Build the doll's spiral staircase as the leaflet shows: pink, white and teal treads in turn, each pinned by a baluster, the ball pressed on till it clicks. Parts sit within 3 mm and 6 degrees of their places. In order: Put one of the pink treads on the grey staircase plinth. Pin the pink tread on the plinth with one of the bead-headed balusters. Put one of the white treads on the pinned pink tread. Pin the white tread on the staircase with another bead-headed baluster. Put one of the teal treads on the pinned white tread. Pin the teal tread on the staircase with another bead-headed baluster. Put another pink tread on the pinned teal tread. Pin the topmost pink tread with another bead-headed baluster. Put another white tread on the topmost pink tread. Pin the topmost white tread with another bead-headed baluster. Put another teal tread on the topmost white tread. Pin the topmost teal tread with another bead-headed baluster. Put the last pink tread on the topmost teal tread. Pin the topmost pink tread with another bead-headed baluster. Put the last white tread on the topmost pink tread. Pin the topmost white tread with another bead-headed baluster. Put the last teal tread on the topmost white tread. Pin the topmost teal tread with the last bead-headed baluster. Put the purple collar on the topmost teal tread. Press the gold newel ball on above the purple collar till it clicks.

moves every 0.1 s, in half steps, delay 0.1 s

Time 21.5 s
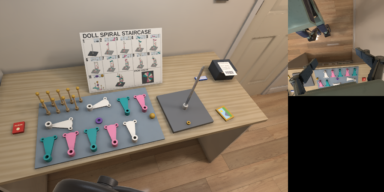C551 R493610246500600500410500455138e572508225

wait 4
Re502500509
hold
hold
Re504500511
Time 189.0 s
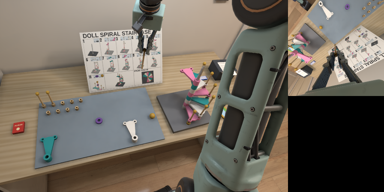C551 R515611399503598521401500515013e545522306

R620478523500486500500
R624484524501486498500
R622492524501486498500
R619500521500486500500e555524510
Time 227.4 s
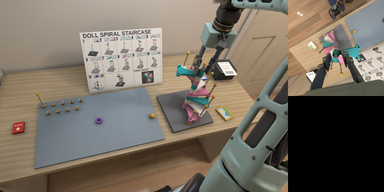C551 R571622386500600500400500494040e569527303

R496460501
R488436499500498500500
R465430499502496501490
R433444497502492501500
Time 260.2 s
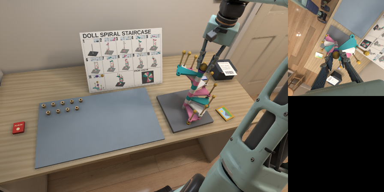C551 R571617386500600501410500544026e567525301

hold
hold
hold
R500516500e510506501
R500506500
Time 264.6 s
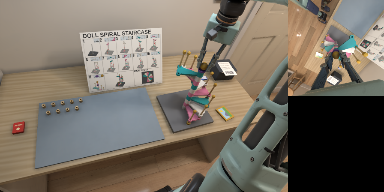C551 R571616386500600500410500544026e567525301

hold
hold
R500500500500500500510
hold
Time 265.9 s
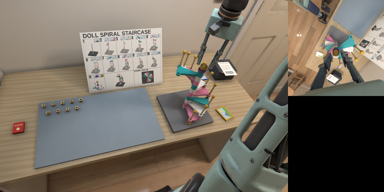C551 R571610386500600500410500544036e567524300

hold
hold
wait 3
R500500500500500500464
hold
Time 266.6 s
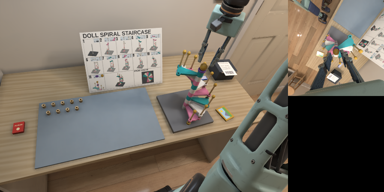C551 R571608386500600500410500544036e567524300

hold
hold
hold
hold
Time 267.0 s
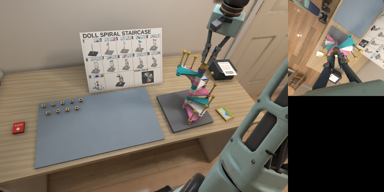C551 R571608386500600500410500544005e567524300

R498504501
R498510501
R498514499
R501512498
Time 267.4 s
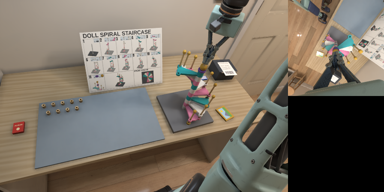C551 R571609386500600500410500544000e567524300

R500512500
R500514500
R500518500
R500520500
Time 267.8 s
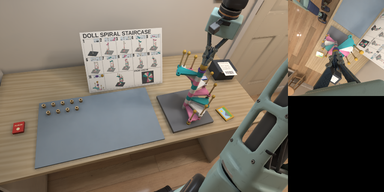C551 R571611386500600500410500544000e567524300

R500522500
hold
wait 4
R500510500
R500500500
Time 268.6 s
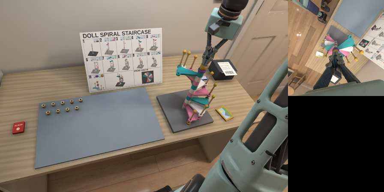C551 R571611386500600501410500544000e567524300

R500494500
R500490500500500500532
R500490500
hold
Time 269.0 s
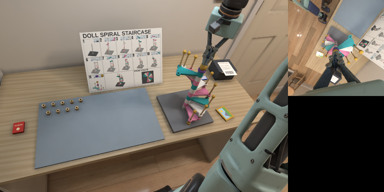C551 R571610386500600500410500544000e566524300

R500500500
hold
hold
hold
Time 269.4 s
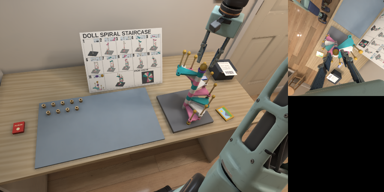C551 R571609386500600500410500544038e566524300

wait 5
R500508500
R500516500
R500524500
R500528500
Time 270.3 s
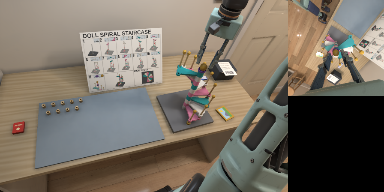C551 R571612386500600500410500544038e567524300

R500522500
R500512500
hold
hold
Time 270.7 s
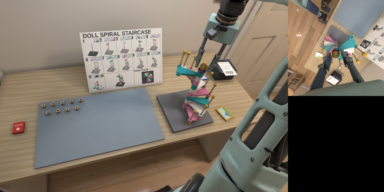C551 R571616386500600500410500544038e567525301

R500500500500500500477
hold
hold
hold
hold
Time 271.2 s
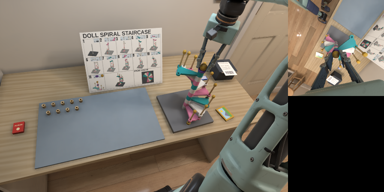C551 R571616386500600500410500544027e567525301

hold
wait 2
R498496499
R498494499
R500492500
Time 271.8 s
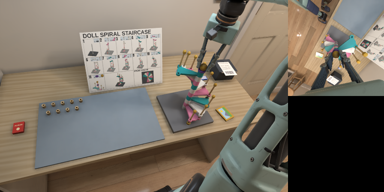C551 R571616386500600500410500544026e567525301

hold
hold
R498492499500500500518
hold
hold
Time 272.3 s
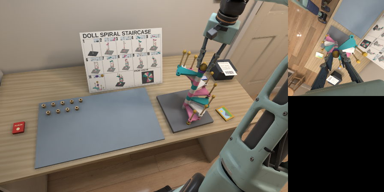C551 R571615386500600500410500544031e567525301

hold
hold
hold
R500494500
R502484501
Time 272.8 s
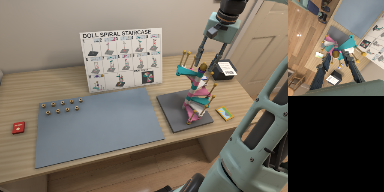C551 R571615386500600500410500544044e567525301

R500462500
R501436498e495490486
R497420489500500500540e491484479
R494422474500500500540e483478469
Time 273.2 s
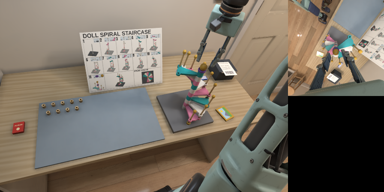C551 R571606386500600500410500544044e566523299

R492432467500500500540
R491446464500500500540
R492462469500500500540
R495478480498500501535
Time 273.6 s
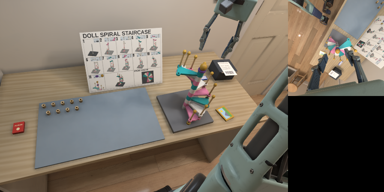C551 R569591379500600501410500544075e561518291

R498492491498500501500
hold
R500500500
hold
